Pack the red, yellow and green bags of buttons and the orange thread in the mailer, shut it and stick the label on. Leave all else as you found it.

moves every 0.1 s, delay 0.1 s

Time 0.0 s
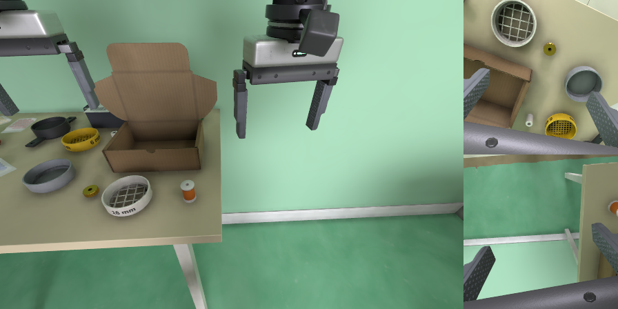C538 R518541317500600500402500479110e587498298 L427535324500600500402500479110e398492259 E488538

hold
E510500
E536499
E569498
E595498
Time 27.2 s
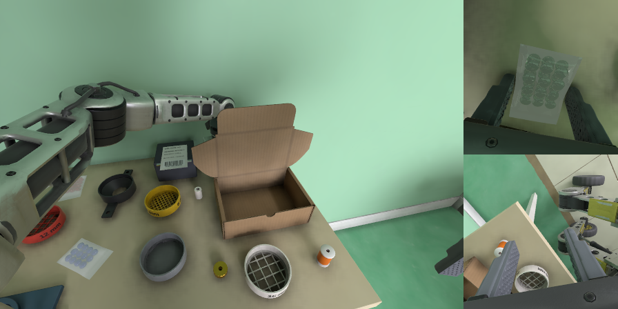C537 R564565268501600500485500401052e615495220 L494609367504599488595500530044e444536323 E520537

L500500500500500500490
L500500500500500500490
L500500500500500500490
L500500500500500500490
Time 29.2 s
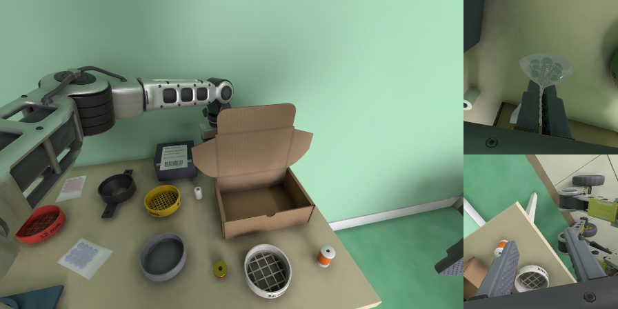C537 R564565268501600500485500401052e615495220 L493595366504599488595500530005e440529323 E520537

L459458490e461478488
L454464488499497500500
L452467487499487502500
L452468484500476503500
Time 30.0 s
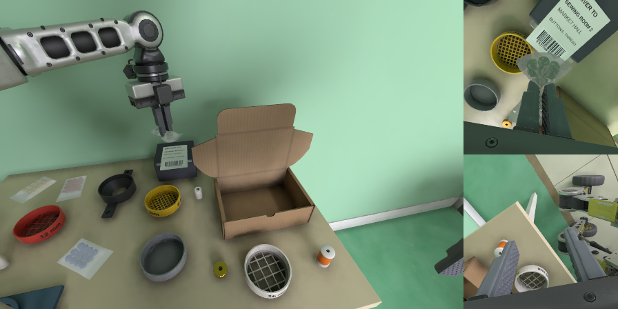C537 R564565268500600500485500401052e615495220 L457563352504599491570504571005e405517307 E520537

L501493444500456505500
L512499443499456504500
L521503445499456503500
L528506452500456503500e503491500
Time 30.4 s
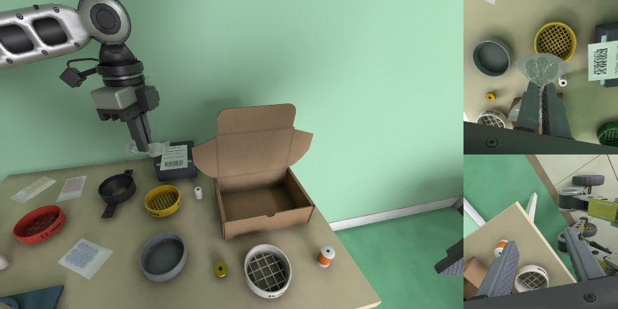C537 R564565268500600500485500401052e615495220 L456559329503600494512506599005e394517297 E520537

L540511470500456503500e520481514
L550514489500455502500e536475525
L556516505500455502500
L557517515501456502500
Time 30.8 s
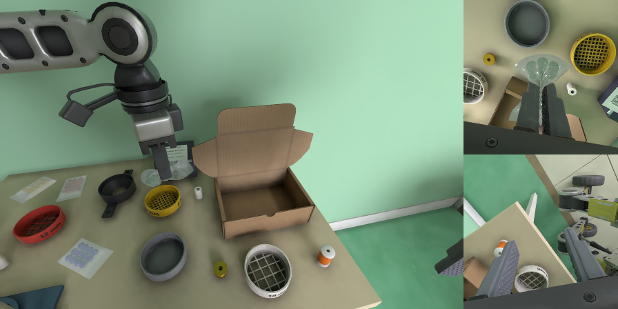C537 R564565268501600500485500401052e615495220 L472563315501600496448504585005e401511302 E520537

L558518519501456501500
L558518520501455500500
L558517520502455500500e561492517
L558517520502458501500e563494512
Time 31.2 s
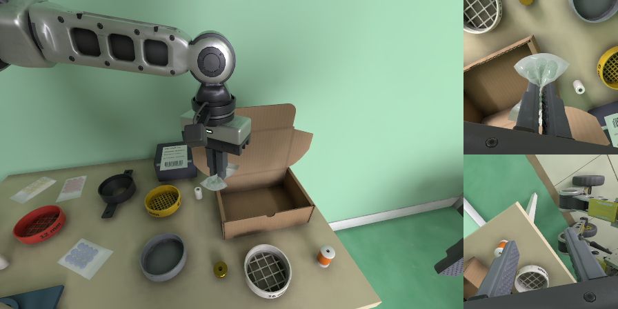C537 R564565268501600500485500401052e615495220 L496570322500600498407501535005e425504313 E520537

L558518520502465500500e563501509
L556518520501473500500
L552516518501485499500
L545514514501495499500
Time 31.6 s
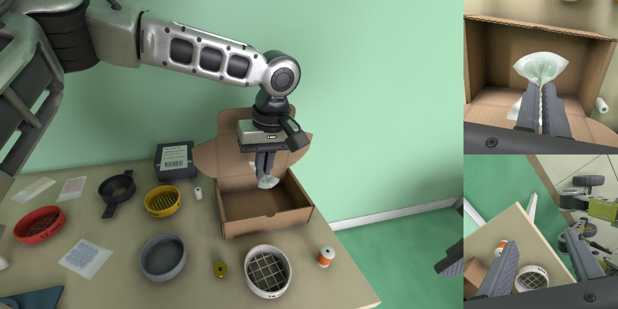C537 R564565268501600500485500401052e615495220 L520577331499600499401499484005e451505317 E520537

L532510509
L519506506
L510503503
hold
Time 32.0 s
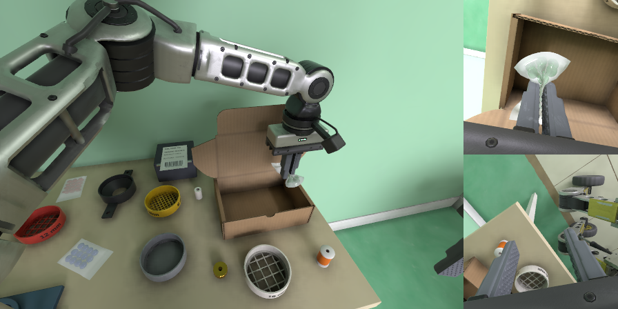C537 R564565268501600500485500401052e615495220 L533581335500600500402500479005e465510317 E520537

hold
hold
hold
hold
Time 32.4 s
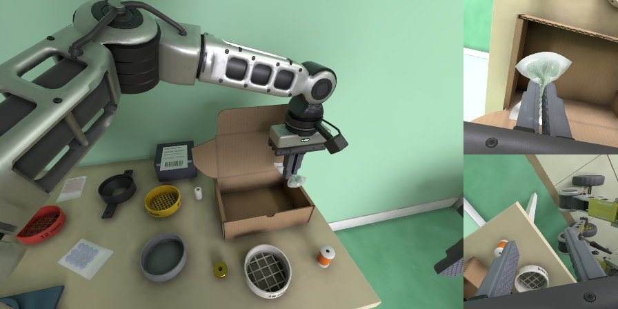C537 R564565268501600500485500401052e615495220 L534582335500600500402500479005e466511317 E520537

hold
hold
hold
hold
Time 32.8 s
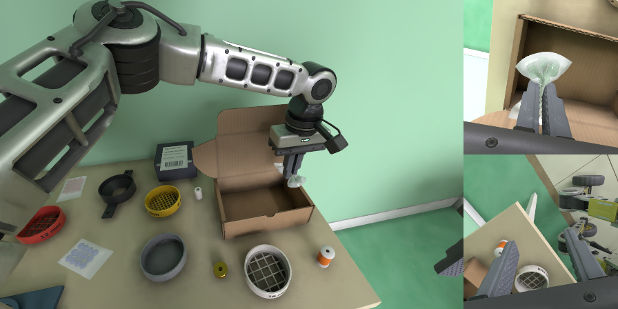C537 R564565268501600500485500401052e615495220 L534582335500600500402500479005e466511317 E520537

hold
hold
hold
hold
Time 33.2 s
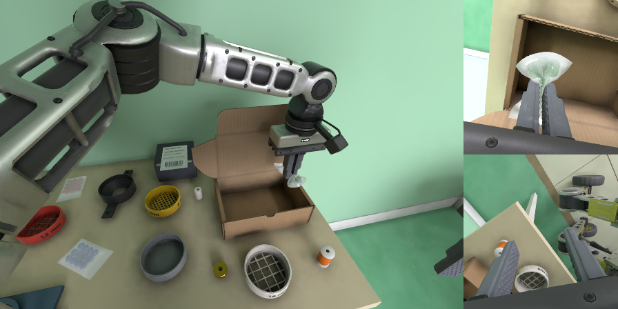C537 R564565268501600500485500401052e615495220 L534582335500600500402500479005e466511317 E520537

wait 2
L499508503
L498518505
L498530506e503514503
L498539504e504517503
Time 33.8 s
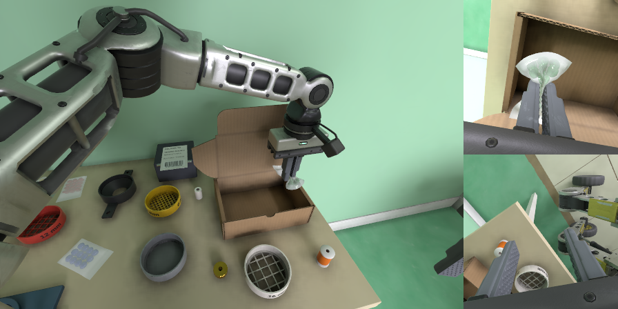C537 R564565268501600500485500401052e615495220 L534585337500600500402500479005e466513318 E520537

L500542502e506520503
L500540501
L500532500
L500521499
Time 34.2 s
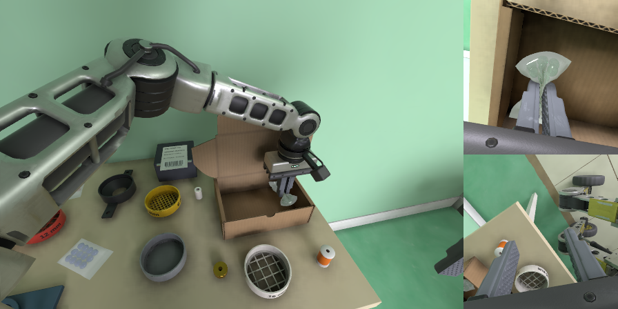C537 R564565268501600500485500401052e615495220 L534603338500600500402500479005e469521319 E520537

L500510500
L500503500500500500528
hold
hold
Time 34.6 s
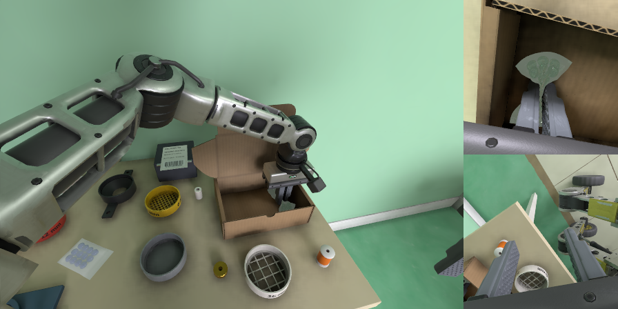C537 R564565268501600500485500401052e615495220 L534608338500600500402500479014e470525320 E520537

hold
hold
hold
hold
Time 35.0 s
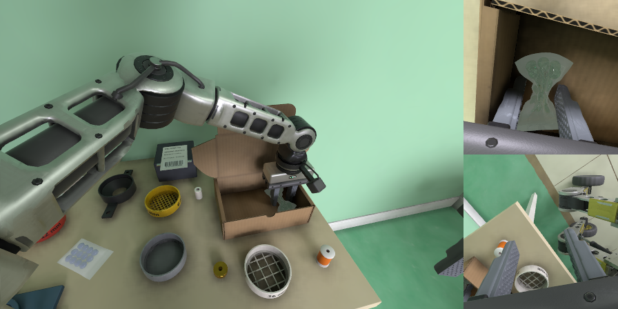C537 R564565268501600500485500401052e615495220 L534608338500600500402500479033e470525320 E520537

hold
hold
hold
hold
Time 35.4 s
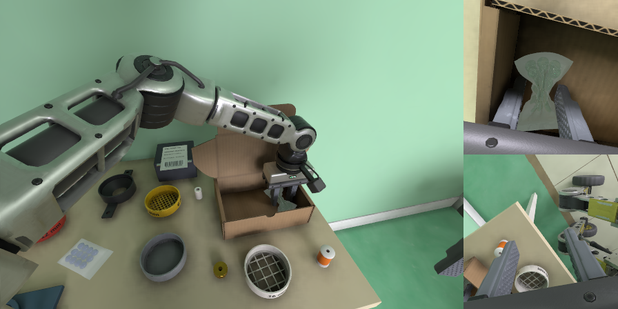C537 R564565268501600500485500401052e615495220 L534608338500600500402500479033e470525320 E520537

hold
hold
hold
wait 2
L500491500
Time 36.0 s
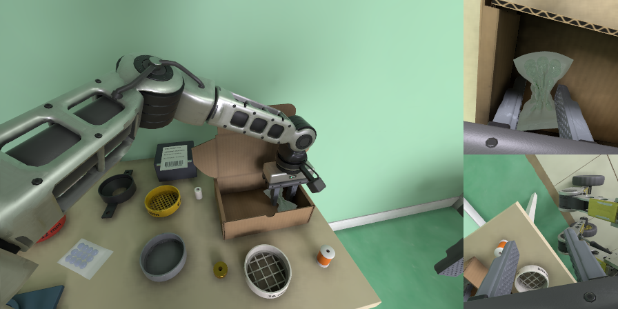C537 R564565268501600500485500401052e615495220 L534608338500600500402500479033e470525320 E520537

L499479500
L498462500e492477498
L495451498e488471497
L482452493500501500500e475467497
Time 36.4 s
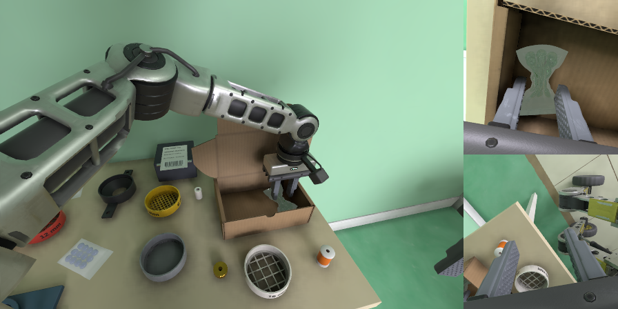C537 R564565268501600500485500401052e615495220 L533599338500600500402500479033e468520319 E520537

L466462487499502500540
L453476483499503500540
L446489480500503500534
L442498478500502500500
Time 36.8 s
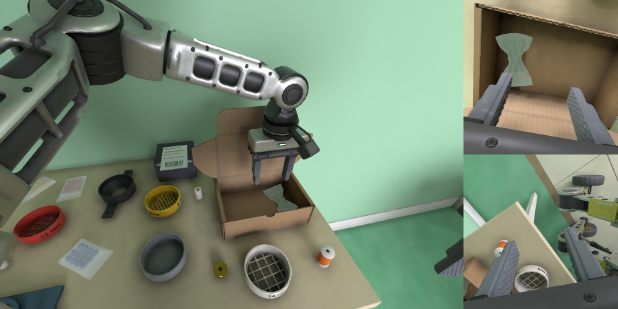C537 R564565268500600500485500401052e615495220 L520582333501600500402501482074e452507318 E520537

L441501478499502501500e443494489
L441501478499503501500e444497485
L442501479499503501500e442502481
L441501483500503500500
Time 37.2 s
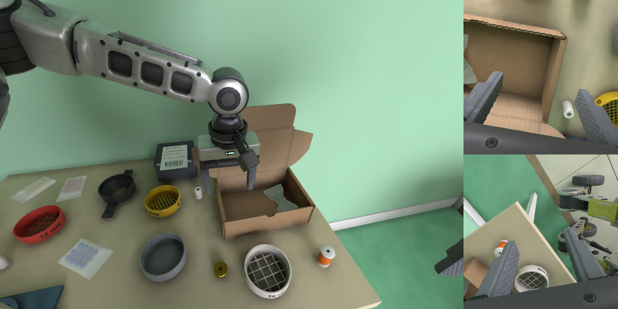C537 R564565268500600500485500401052e615495220 L495581324501600500401501486082e427504314 E520537

L441501489500503501500e439524474
L444501506499503501500
L449502525499503501500e458531476
L455502540
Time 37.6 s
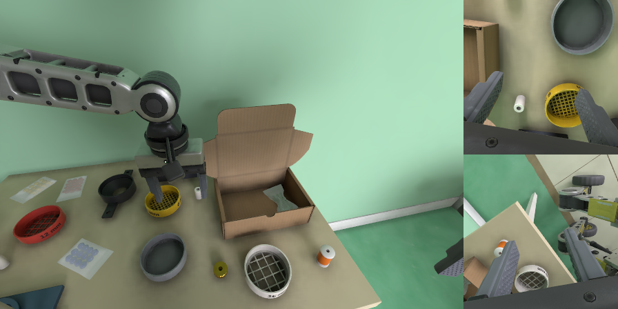C537 R564565268500600500485500401052e616495220 L471581320501600500400501490082e401513303 E520537

L458501547500502501500
L460501550500503501500
L461501551500503501500
L462501551500503501500
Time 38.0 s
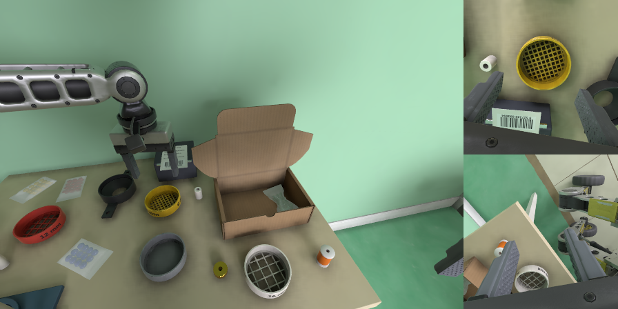C537 R564565268500600500485500401052e615495220 L452581339501600500400501494082e393521297 E520537

L462501549500503501500
L465501545501502501500e510497510
L470501540501502501500e512496511
L479501529e510499509
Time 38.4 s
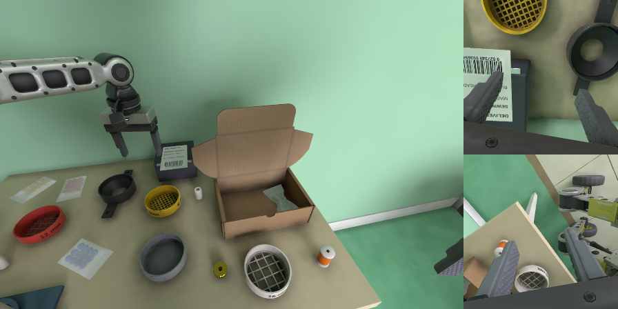C537 R564565268501600500485500401052e615495220 L437582359501600499400501498082e396521300 E520537

L487501517501501500500e507499507
L494500508e503499503
hold
L499501500500500501500
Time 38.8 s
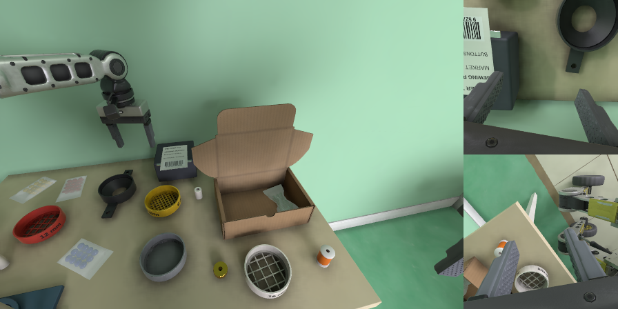C537 R564565268501600500485500401052e615495220 L430581368501600500400501500082e399520303 E520537

hold
B500500501
B499500509
B498500525
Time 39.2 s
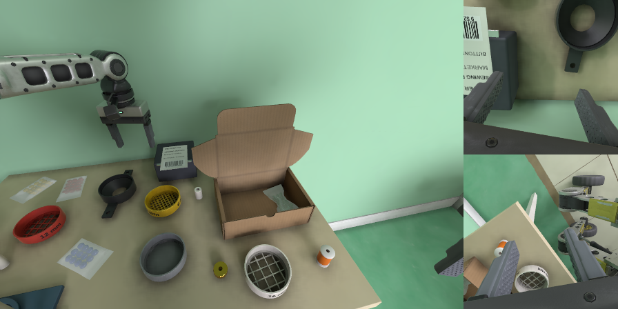C537 R564565268501600500485500401052e615495220 L430582368500600500400500500082e399520303 E520537

L499500500 B497500542
L498500500 B497500555
R499500501 B496500562
L499500500 B495500565
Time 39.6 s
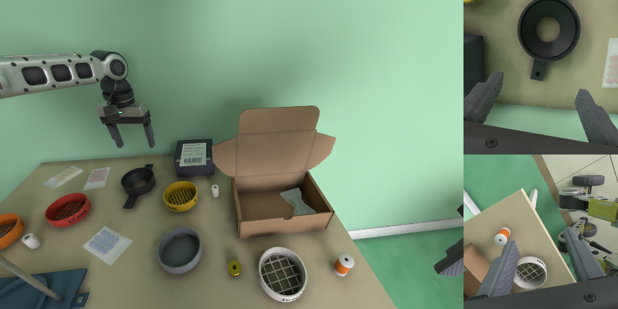C537 R564565268501600500485500401052e615495220 L430582368500600500400500500082e399520303 E520537

B495499563
B496499556
B498500543
L501500500 B499500527
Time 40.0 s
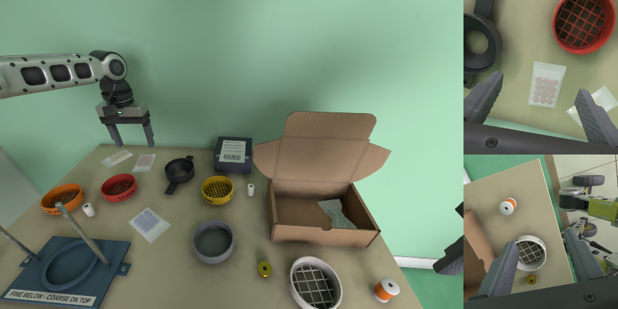C537 R564565268501600500485500401052e615495220 L430582368500600500400500500082e399520303 E520537

L502500500 B499500511
R501500499 L503500500
hold
hold
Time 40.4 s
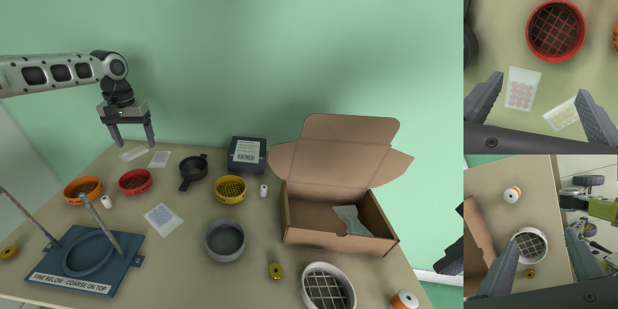C537 R564565268501600500485500401052e615495220 L430582368500600500400500500082e399520303 E520537

R500500500 L499500500
hold
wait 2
E490505
E467515
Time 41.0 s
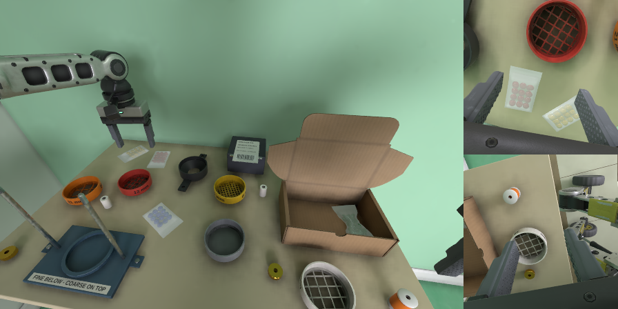C537 R564565268501600500485500401052e615495220 L430582368500600500400500500082e399520303 E520537

E441526
E428531
E438527
hold
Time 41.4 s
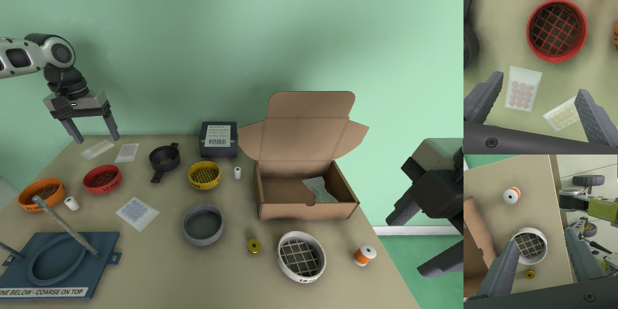C542 R555563280501600500504500400052e615493243 L404580352500600500402500481082e386518283 E509542

hold
hold
hold
hold
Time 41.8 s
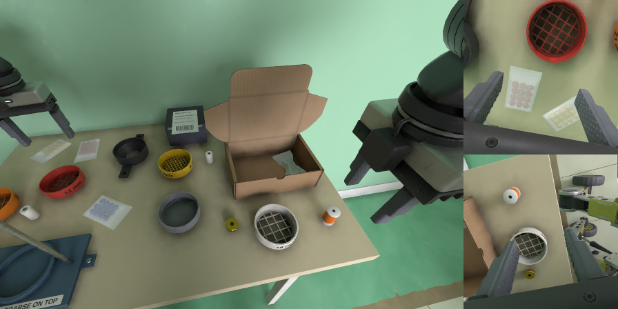C545 R547562287500600500517500402052e612492259 L389579339500600500405500468082e380517268 E501545

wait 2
L500504508
L500509516
L499516526
L499521533
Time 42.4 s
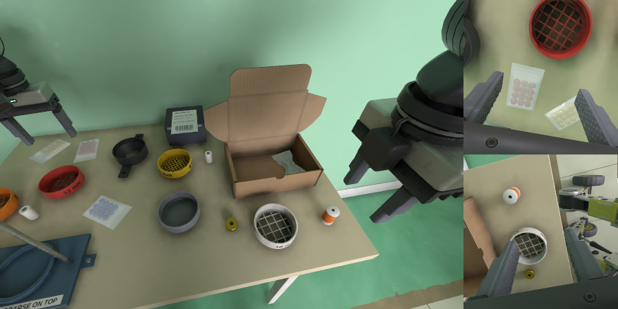C545 R547562288500600500518500402052e612492259 L389580343500600500405500468082e382517271 E501545

L499528532
L499533526
L499537516
L500538507
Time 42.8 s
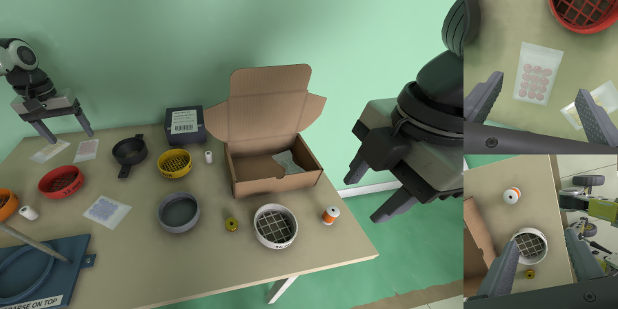C545 R547562288500600500518500402052e612492259 L388592355500600499405500468082e391523285 E501545

L500531503e507512505
L500521501
L500510500
hold
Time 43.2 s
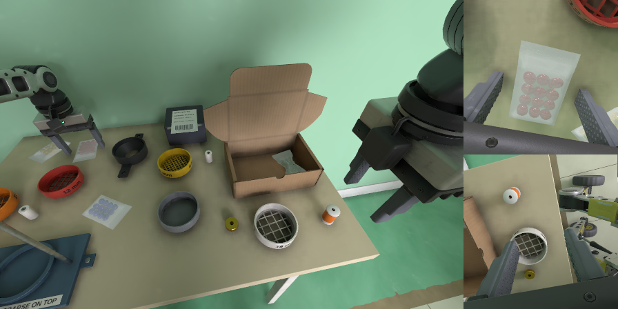C545 R547562288501600500518500402052e612492259 L388605357500600500405500468082e395529289 E501545

hold
hold
L500500500500501500460
L500500500500501500460
L500500500500500500460
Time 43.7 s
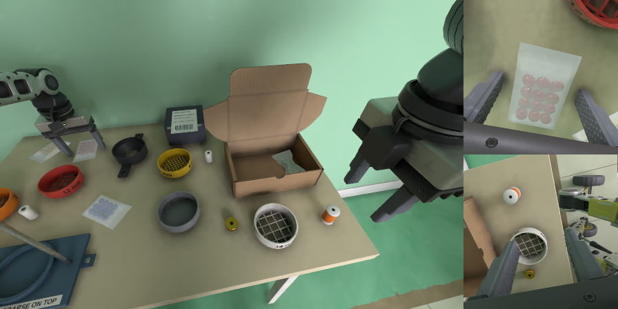C545 R547562288500600500518500402052e612492259 L388606357500600500405500468077e395530289 E501545

L500500500500500500490
L500500500500500500490
L500500500500500500490
L500500500500500500490
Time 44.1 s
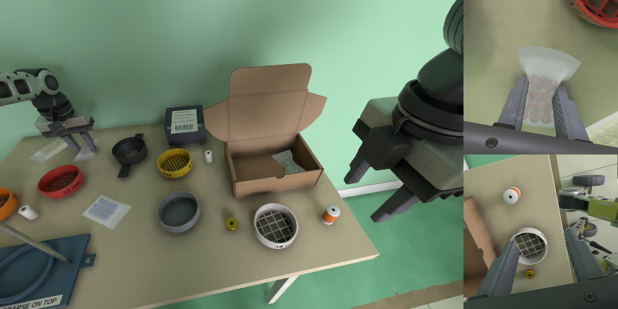C545 R547562288500600500518500402052e612492259 L388606357500600500405500469028e395530289 E501545

L500500500500500500490
L500500500500500500491
L500500500500500500491
L500501500500500500496
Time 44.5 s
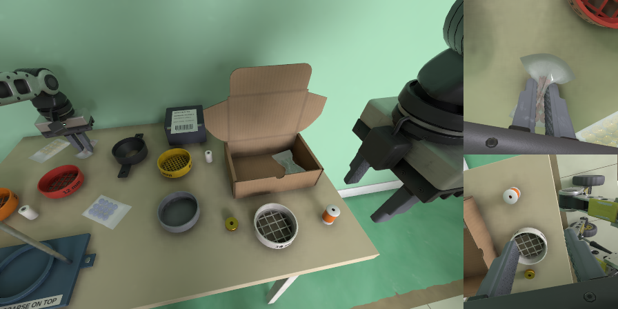C545 R547562288500600500518500402052e612492259 L388606357500600500405500468010e395530289 E501545

hold
hold
hold
hold
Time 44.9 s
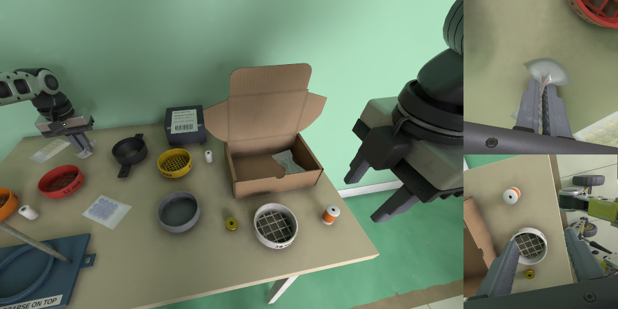C545 R547562288500600500518500402052e612492259 L388606358500600500405500468006e395530289 E501545

hold
hold
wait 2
L499493500
L500482500
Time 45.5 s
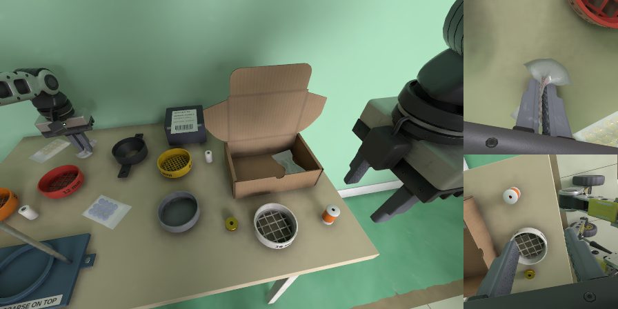C545 R547562288500600500518500402052e612492259 L388605357500600500405500468006e395530289 E501545

L501465499
L504453497
L515450492e491473488
L527455486e490472484
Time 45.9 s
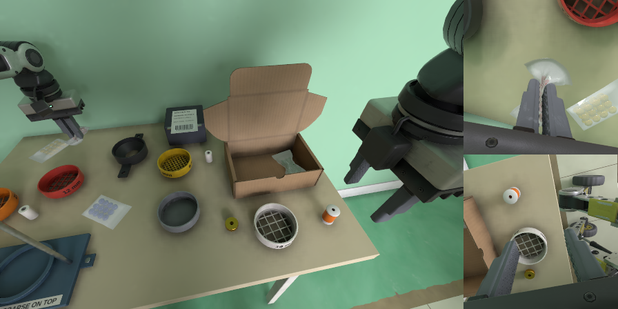C545 R547562288500600500518500402052e612492259 L390589357500600500405500468006e393524286 E501545

L539469479500501500500e489479484
L548483474499502500500e490487484
L552493472499502500500e493491488
L554498471499502499500e497492493
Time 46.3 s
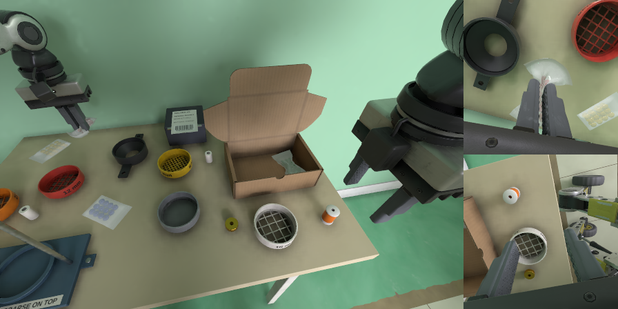C545 R547562288501600500518500402052e612492259 L408578347499600500405499470006e388514279 E501545

L555501471e500493497
L555501471500502499500e504495503
L555501471e507493506
L555502471500502499500e513491511
